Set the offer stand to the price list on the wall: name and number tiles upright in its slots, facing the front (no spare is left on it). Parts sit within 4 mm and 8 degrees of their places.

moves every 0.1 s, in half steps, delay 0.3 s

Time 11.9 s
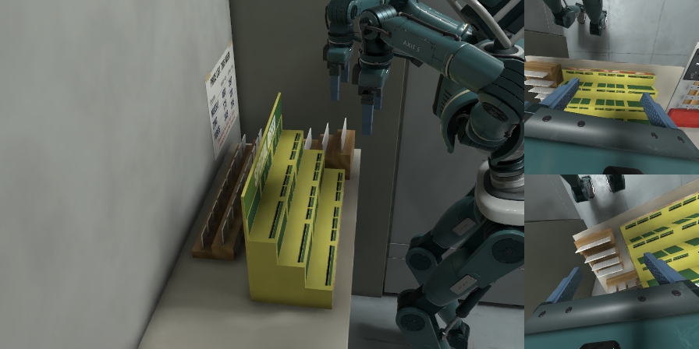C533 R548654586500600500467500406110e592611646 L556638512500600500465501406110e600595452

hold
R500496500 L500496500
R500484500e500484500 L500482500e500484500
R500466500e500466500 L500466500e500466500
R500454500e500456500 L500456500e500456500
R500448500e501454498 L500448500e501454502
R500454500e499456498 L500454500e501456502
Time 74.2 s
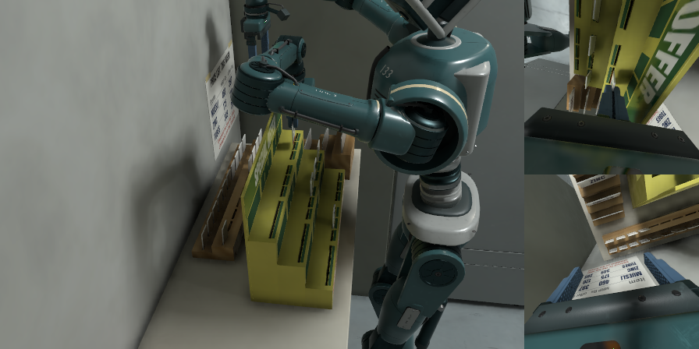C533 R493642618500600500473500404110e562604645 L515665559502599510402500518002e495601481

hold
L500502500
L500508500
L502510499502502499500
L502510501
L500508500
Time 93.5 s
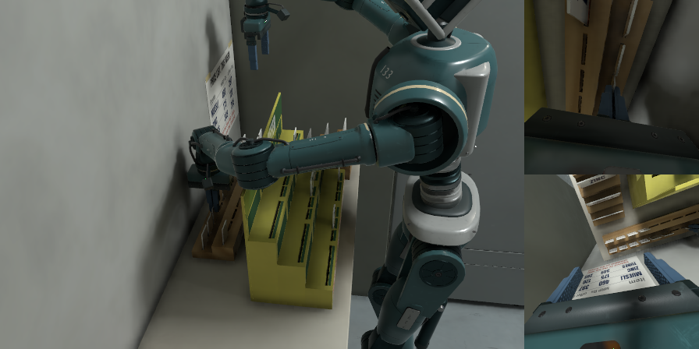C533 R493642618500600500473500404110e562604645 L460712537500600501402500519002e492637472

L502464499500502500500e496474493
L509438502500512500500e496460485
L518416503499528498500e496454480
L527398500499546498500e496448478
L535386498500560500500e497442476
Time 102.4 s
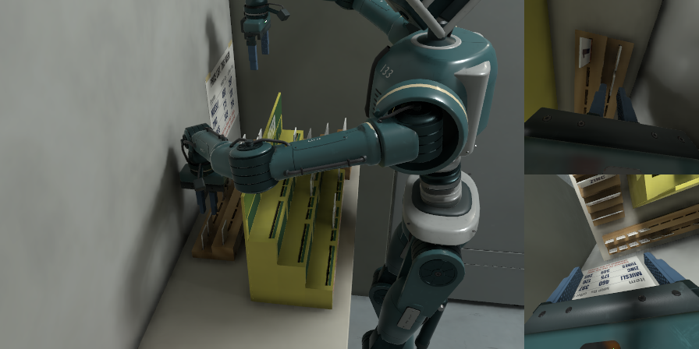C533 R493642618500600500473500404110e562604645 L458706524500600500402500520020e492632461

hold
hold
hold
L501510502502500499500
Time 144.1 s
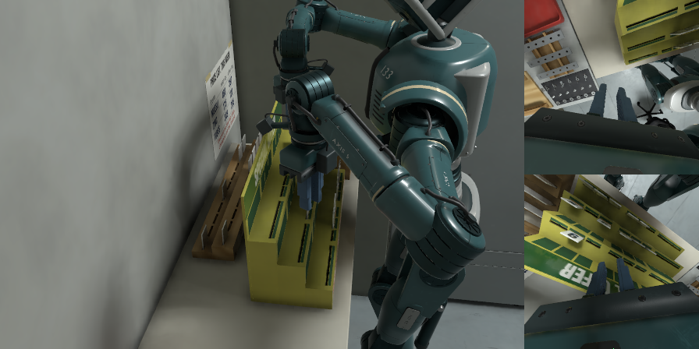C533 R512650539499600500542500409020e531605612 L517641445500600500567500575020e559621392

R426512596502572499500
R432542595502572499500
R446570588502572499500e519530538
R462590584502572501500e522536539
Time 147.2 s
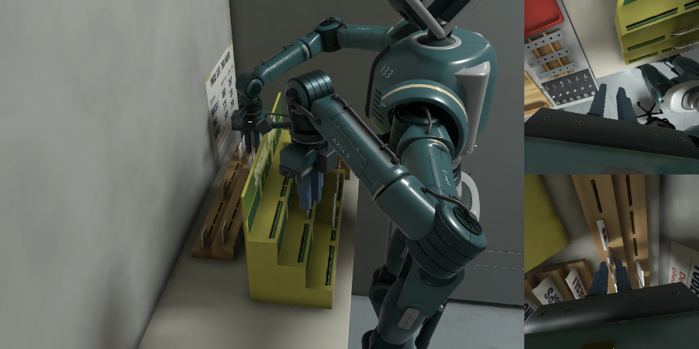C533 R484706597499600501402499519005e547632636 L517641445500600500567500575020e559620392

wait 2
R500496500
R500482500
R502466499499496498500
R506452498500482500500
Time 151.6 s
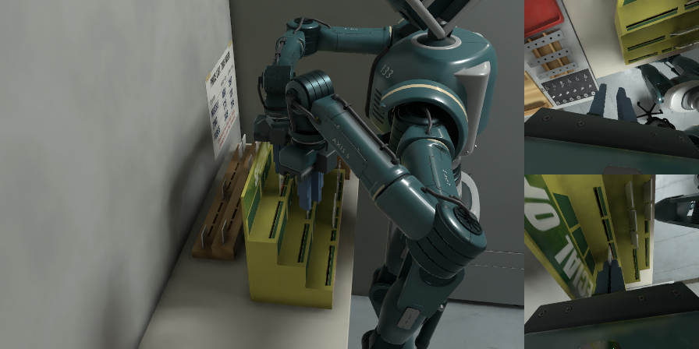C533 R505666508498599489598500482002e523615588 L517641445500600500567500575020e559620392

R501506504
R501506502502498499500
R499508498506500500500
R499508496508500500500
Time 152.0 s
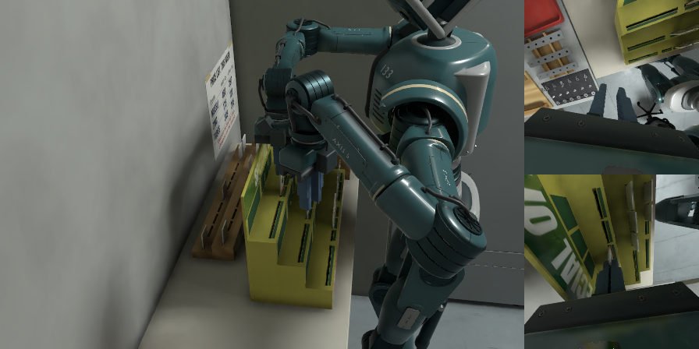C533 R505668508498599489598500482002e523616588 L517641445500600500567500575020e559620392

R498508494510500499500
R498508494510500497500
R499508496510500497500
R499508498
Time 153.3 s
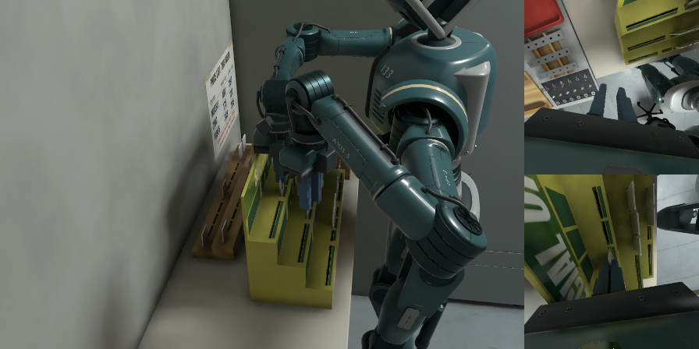C533 R505672507500600499598500482002e522616581 L517641445500600500567500575020e559620392

R500500500500500500518
hold
hold
hold
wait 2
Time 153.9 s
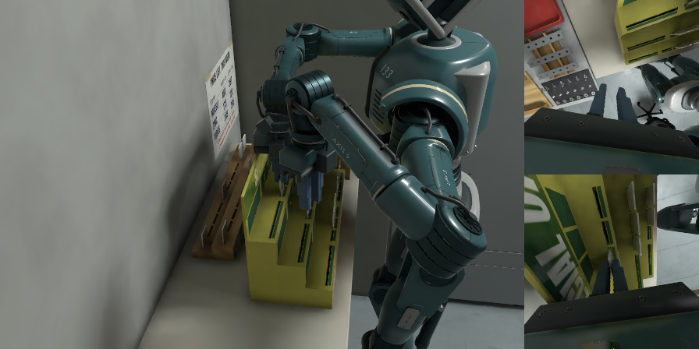C533 R505672507500600499598500482016e522616581 L517641445500600500567500575020e559620392

R500490500
R500468500
R507446510
R522426531
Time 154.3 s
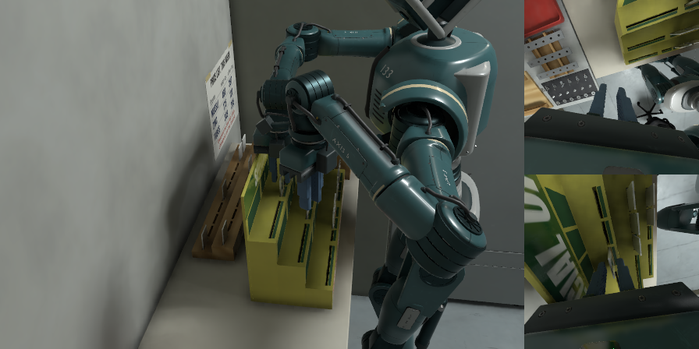C533 R505671507500600499598500482020e522616581 L517641445500600500567500575020e559620392

R523416558
R511416580502500499500
R490428595e522464577
R468448605
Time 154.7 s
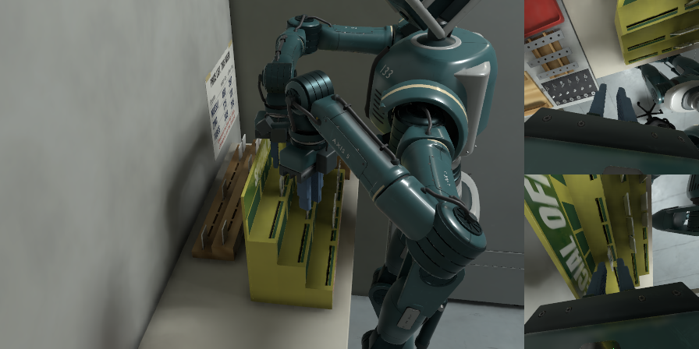C533 R507658512499600499598501482020e524609588 L517641445500600500567500575020e559620392

R452468609
R442488608499502498500
R440508609
R446528607
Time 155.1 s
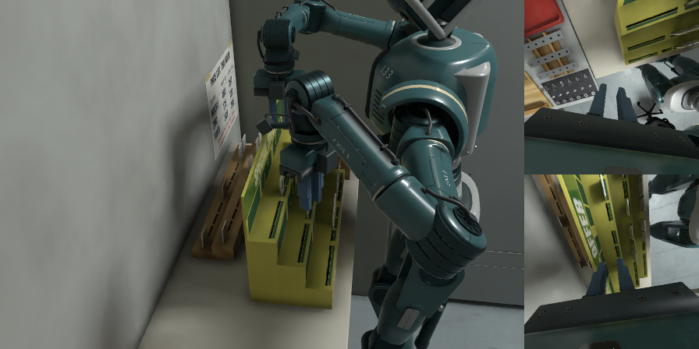C533 R503644533499600500598501482020e529604606 L517641445500600500567500575020e559621392

R456546606e528526561
R469564601
R478574596
R485580592502502501500
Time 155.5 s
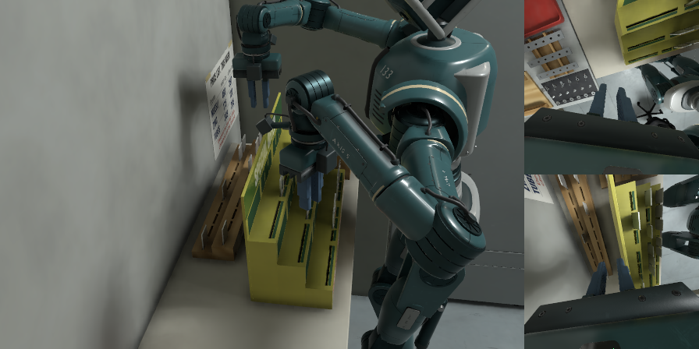C533 R491647557500600499598499481020e534610620 L517641445500600500567500575020e559620392

R489584591
R493586590500500500500
R496588588e538538539
R502590587e540532536
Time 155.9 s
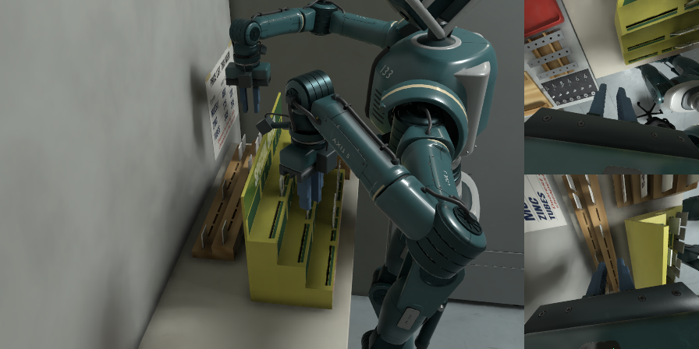C533 R486664578500600500598500480020e542620631 L517641445500600500567500575020e559620392

R507590581
R507590575
R505580559501498502500
R504564536
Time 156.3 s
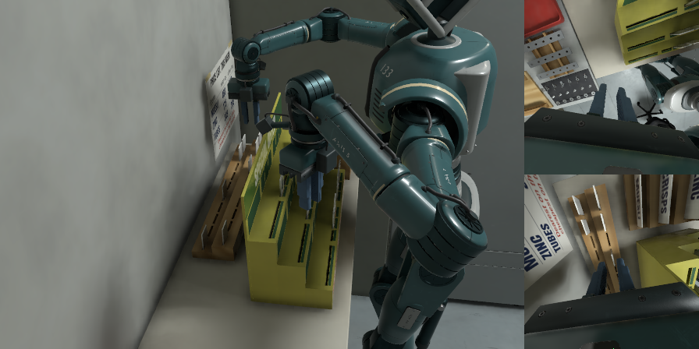C533 R485684598501600500598499481020e550628639 L517642445500600500567500575020e559621392

R503542516
R500522506
hold
R500500500
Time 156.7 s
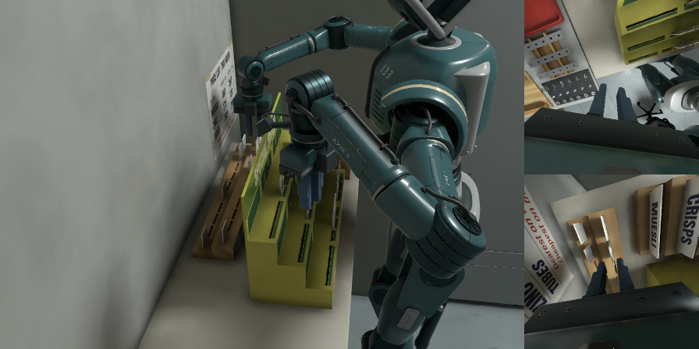C533 R486700609500600500598500482020e554634641 L517641445500600500567500575020e559620392

R500500500
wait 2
R499508498
R499516498
R500518500501500502500
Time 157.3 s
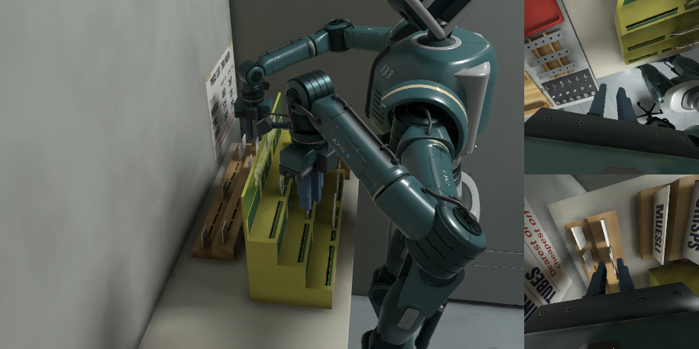C533 R486702609500600500598500481020e554635641 L517641445500600500567500575020e559620392

R500514500
R500510500
R500504500500500500480
hold
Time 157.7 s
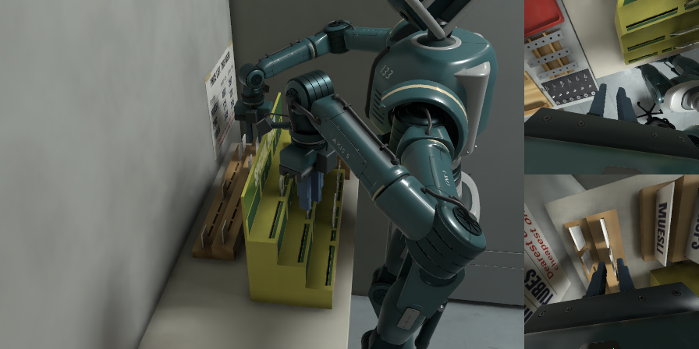C533 R486705609499600500598501482020e554636641 L517641445500600500567500575020e559620392

R500500500
hold
hold
hold
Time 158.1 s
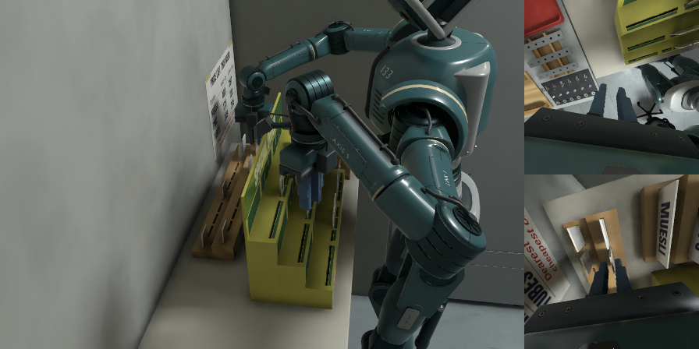C533 R486706609499600500598501482005e554636641 L517641445500600500567500575020e559620392

R500498500
R500484500
R502466499500502500500
R503448495500516500500e502474506
R505436488499532498500e499470504
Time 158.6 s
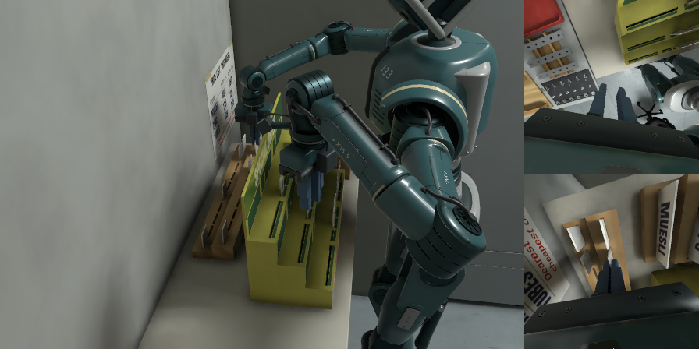C533 R486706609499600500598501482002e554636641 L517641445500600500567500575020e559620392

R510430483499548498500e502468506
R515426479499562498500
R518422476499568498500
R520420475500568500500
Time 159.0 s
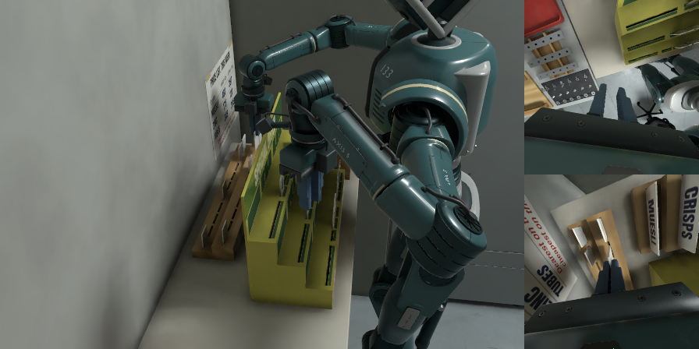C533 R487693607499600500594501465002e555630643 L517642445500600500567500575020e559620392

R522420475500568500500
R522418475499568498500
R524418476499568498500e502462501
R526420476499568498500e502460499
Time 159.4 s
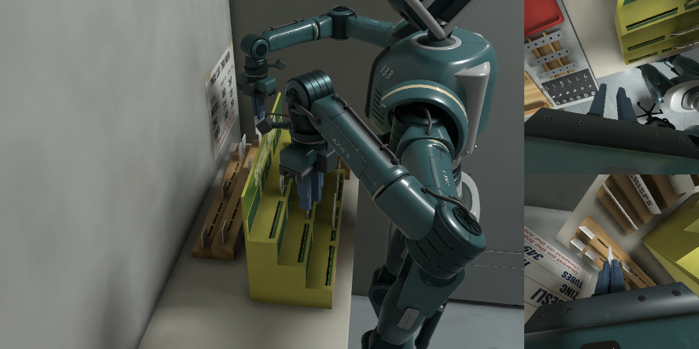C533 R491676602499600501564501424002e556623644 L517641445500600500567500575020e559620392

R529422477499568498500e501460498
R533426476499568498500
R535428475502570499500
R536436475504568499500e509446495
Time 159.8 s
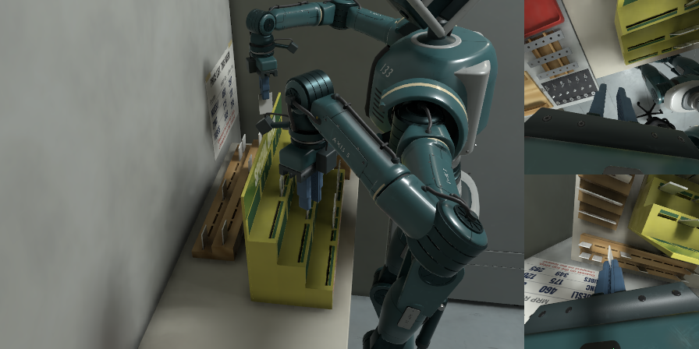C533 R497658597500600500518500402002e556615643 L517642445500600500567500575020e559620392

R538446474504568499500e511444495
R540456474504570499500e509460495
R538472472504570499500e505472494
R535488471504568501500e503478495
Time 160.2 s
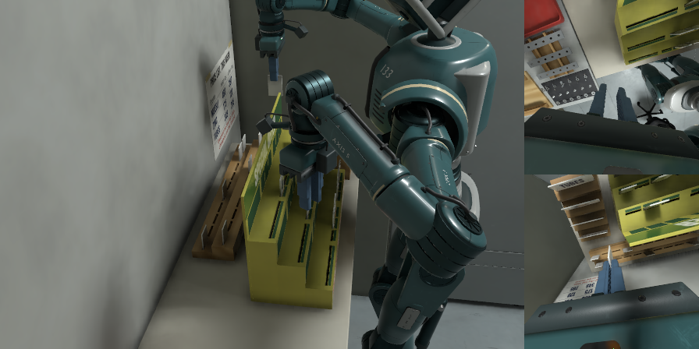C533 R505643592500600502466502406002e558604642 L517641445500600500567500575020e559620392

R530502468505568503500e500480494
R525514464505568503500
R519526457505568503500
R513536452505568503500
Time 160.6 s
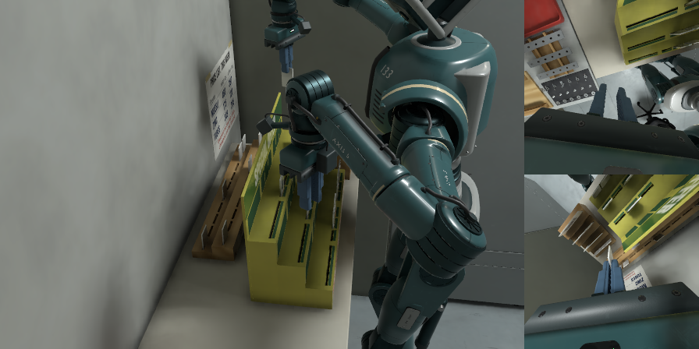C533 R513638585501600505424504436002e558599641 L517641445500600500567500575020e559620392

R505546453505568503500
R498554457506566505500
R494570471504552505500
R491580482503536503500
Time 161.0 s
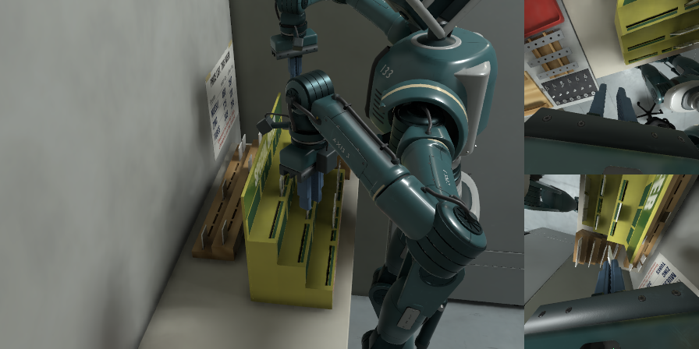C533 R517644576502600509402503482002e552597636 L517641445500600500567500575020e559620392

R494568493501520502500e483522490
R498550499e493514498
R500528500e498508501
R500512500e498506501
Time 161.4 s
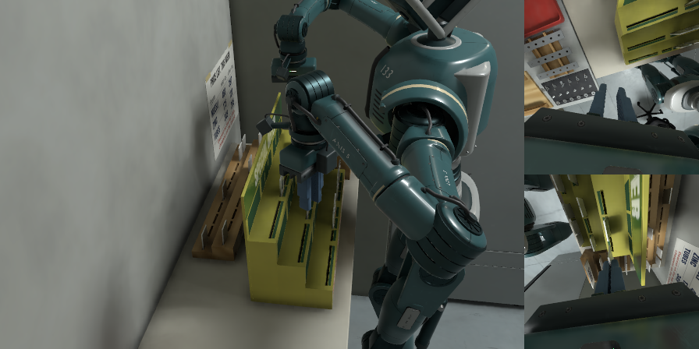C533 R516660570503599511401501517002e547601632 L517641445500600500567500575020e559620392

R500504500
hold
hold
hold
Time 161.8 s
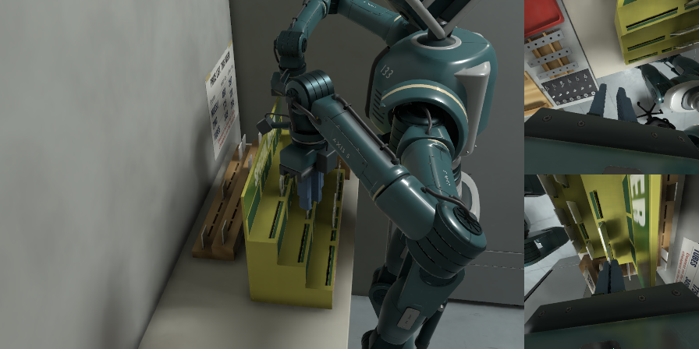C533 R516665570502599510402500518002e546602632 L517641445500600500567500575020e559620392

R500502500
R502506501502500501500
R503510503
R502510501
R499508498
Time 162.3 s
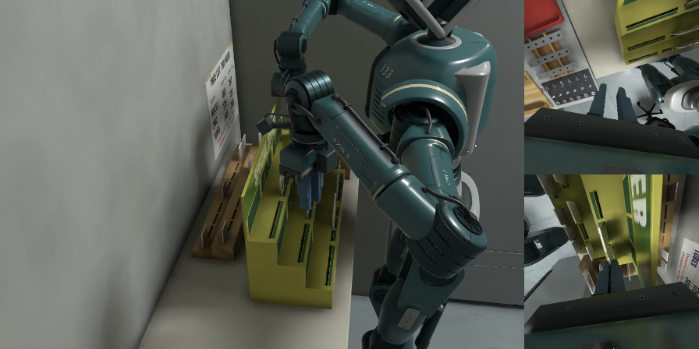C533 R516666570502599511402500518002e546603632 L517641445500600500567500575020e559620392

R499506498
R500506500496498501500
R501508502494498502500
R501508504492500502500
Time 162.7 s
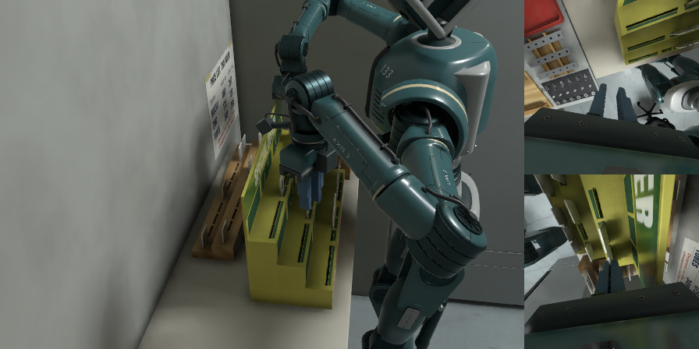C533 R516668570502599511402499518002e546603632 L517641445500600500567500575020e559620392

R501508504490500503500
R502508506488500501500
R501508504490500501500
R501510502
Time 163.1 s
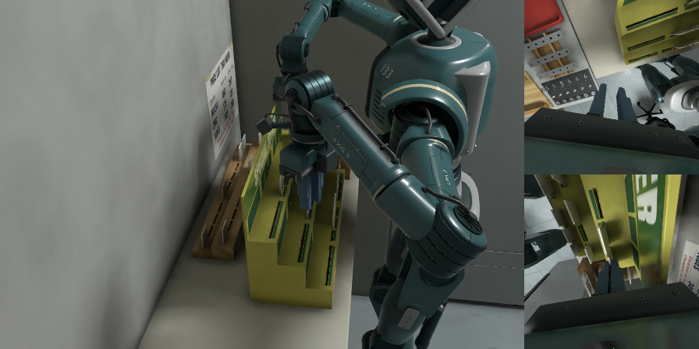C533 R516670571500600506402499518002e548606636 L517641445500600500567500575020e559620392

R500512500
R500510500
R500500500
hold
